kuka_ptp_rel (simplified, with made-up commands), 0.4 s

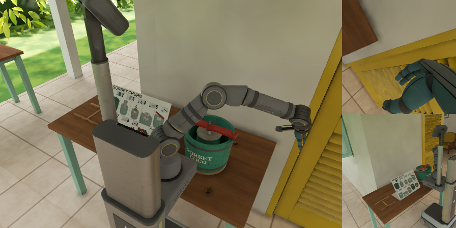R joints 41 38 -32 72 53 54 -96, 384 -470 1001, -6 -33 -94, 100 3 -8, 43, tips 13 11 105, 17 67 105, 3 67 105. Torso joints 524. Base. Camera -545 -388 1700, 69 42 -59, 52 -86 1

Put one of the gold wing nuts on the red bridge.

PTP_REL {A1 -4.71, A2 0.34, A3 5.88, A4 7.05, A5 1.64, A6 -0.18, A7 0.54}
GRIP(43.0)
